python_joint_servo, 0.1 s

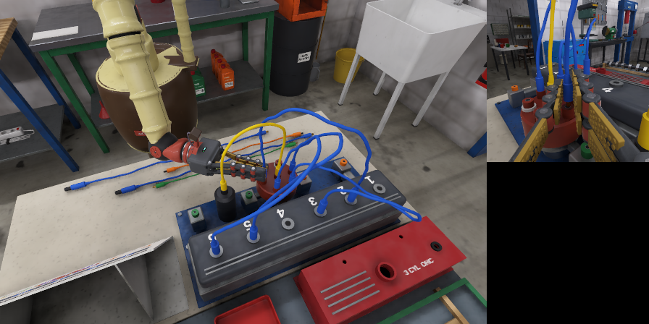R joints -25 8 83 63 130 74 19, 544 464 155, 30 95 1, 95 -30 1, 13. Torso joints 256. Base. Camera 949 444 659, -65 -3 -76, -2 100 -2
arm.servo_j([-0.434, 0.143, 1.451, 1.103, 2.267, 1.285, 0.327])
arm.gripper.move(0.013)
torso.move(0.256)
base.move(0.000, 0.000, 0.000)

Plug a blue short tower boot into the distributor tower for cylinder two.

arm.servo_j([-0.435, 0.134, 1.452, 1.113, 2.267, 1.282, 0.328])
arm.gripper.move(0.000)
